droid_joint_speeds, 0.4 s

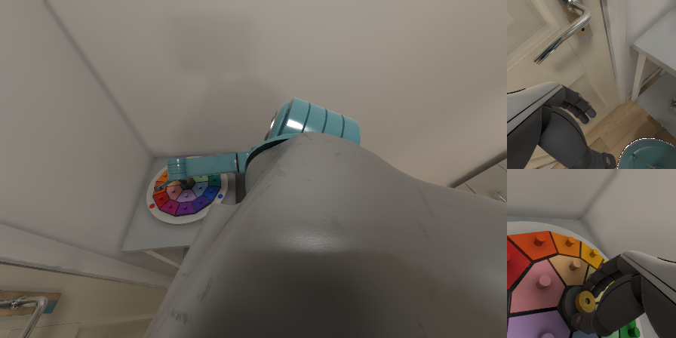R joints 16 37 -27 92 3 -76 74, 463 -387 55, -1 -1 -100, 70 -72 0, 35, tips 16 22 125, 24 72 126, 6 71 125. L joints 13 18 -31 131 20 -113 63, 311 108 172, -37 -30 -88, -87 -22 44, 60, tips 15 -9 124, 21 -84 125, 4 -84 125. Torso joints 422. Base. Head -73 52. Camera 56 -72 672, 18 -59 -78, -96 -29 0

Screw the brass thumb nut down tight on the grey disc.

[0.10, 0.68, -0.43, -0.12, 1.29, 1.38, -1.71, 0.63, -0.003, 0.002, 0.000, 0.000, 0.000, 0.000, 0.000, 0.000, 0.000, 0.00, 0.00, 0.00, 0.00, 0.00, 0.00, 0.00, 0.37, 0.000, 0.000, 0.000, 0.000, 0.000, 0.000, 0.000, 0.000, 0.000, 0.000, 0.000, 0.000, 0.000, 0.00, 0.00]
